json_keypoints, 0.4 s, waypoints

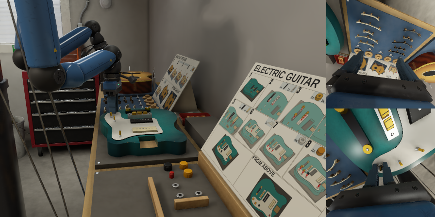R 312 26 942, 0 0 -100, -44 -90 0, 17. L 352 286 1056, 37 0 -93, 0 100 0, 94. Base. Camera 151 -1036 1260, 32 90 -28, 94 -33 1
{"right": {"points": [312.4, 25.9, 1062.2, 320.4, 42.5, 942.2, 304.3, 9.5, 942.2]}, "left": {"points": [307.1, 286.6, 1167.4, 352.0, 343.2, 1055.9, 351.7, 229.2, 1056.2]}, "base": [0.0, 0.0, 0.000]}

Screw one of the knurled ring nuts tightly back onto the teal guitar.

{"right": {"points": [312.4, 26.0, 1060.9, 326.1, 28.2, 940.9, 298.9, 24.1, 940.9]}, "left": {"points": [307.4, 286.6, 1167.4, 352.4, 343.2, 1055.9, 352.0, 229.2, 1056.2]}, "base": [0.1, 0.2, 0.000]}
